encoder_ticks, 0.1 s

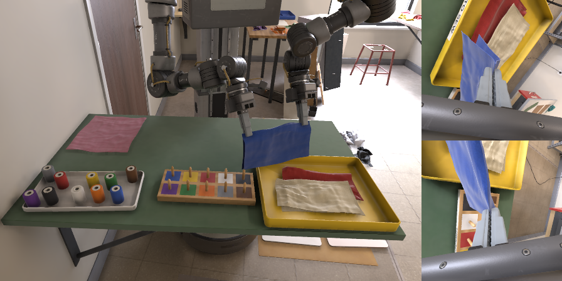R joints 12 9 -36 114 -2 -89 -55, 500 -86 192, 53 11 -84, 84 6 54, 2. L joints 84 12 -123 116 -68 -52 108, 485 123 192, 55 -3 -84, 84 6 54, 2. Torso joints 945. Base. Camera 1190 -414 664, -80 24 -55, 28 96 1
2186,2145,1638,3350,2026,1031,1421,2,3006,2183,651,3371,1273,1454,3281,2,945,0,0,2048

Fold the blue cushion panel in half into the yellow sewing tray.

2186,2145,1638,3350,2025,1031,1420,0,3006,2183,651,3371,1272,1454,3282,0,945,0,0,2048
